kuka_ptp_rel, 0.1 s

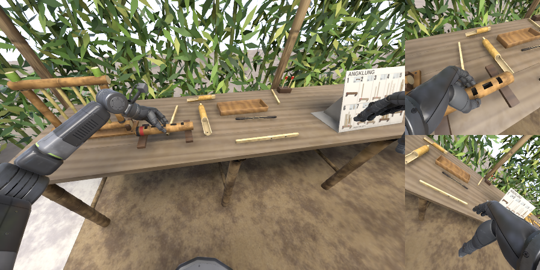R joints 14 107 16 108 99 -69 23, 452 -425 255, 0 0 -100, 100 0 0, 96, tips 15 -12 123, 21 106 124, 4 106 125, -13 107 122, -28 104 102. L joints 78 48 -55 86 78 -68 53, 622 205 104, -11 -58 -81, -97 -11 20, 35, tips 15 -21 124, 21 -71 126, 4 -70 125, -13 -67 122, -28 -67 110. Torso joints 179. Base. Camera 167 5 486, 73 5 -68, 6 -100 -1

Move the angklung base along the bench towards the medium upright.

L: PTP_REL {A1 -1.07, A2 0.04, A3 0.06, A4 -0.11, A5 0.72, A6 0.62, A7 -1.65}
L: GRIP(19.4)
